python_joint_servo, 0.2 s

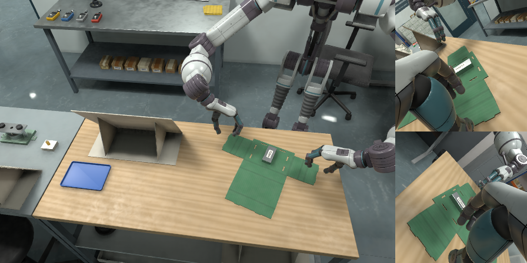R joints 47 42 -31 95 -87 82 97, 652 -202 108, 23 19 -95, -31 94 11, 50, tips 21 23 153, 30 93 155, 6 93 154. L joints 59 54 -59 91 113 -63 -72, 628 210 68, 0 -23 -97, 0 97 -23, 50, tips 21 -23 154, 29 -93 155, 6 -93 154. Torso joints 546. Base. Camera 1416 72 1042, -57 -32 -76, -46 89 -3
right.servo_j([0.813, 0.735, -0.544, 1.656, -1.523, 1.425, 1.686])
right.gripper.move(0.050)
right.move_thumb(0.021, 0.023, 0.153)
right.move_index(0.030, 0.093, 0.155)
right.move_middle(0.006, 0.093, 0.154)
left.servo_j([1.031, 0.936, -1.035, 1.597, 1.972, -1.093, -1.260])
left.gripper.move(0.050)
left.move_thumb(0.021, -0.023, 0.154)
left.move_index(0.029, -0.093, 0.155)
left.move_middle(0.006, -0.093, 0.154)
torso.move(0.546)
base.move(0.000, 0.000, 0.000)

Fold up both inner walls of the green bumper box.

right.servo_j([0.790, 0.732, -0.539, 1.643, -1.505, 1.403, 1.833])
right.move_thumb(0.022, 0.023, 0.154)
right.move_index(0.030, 0.093, 0.154)
right.move_middle(0.006, 0.094, 0.154)
left.move_thumb(0.021, -0.024, 0.153)
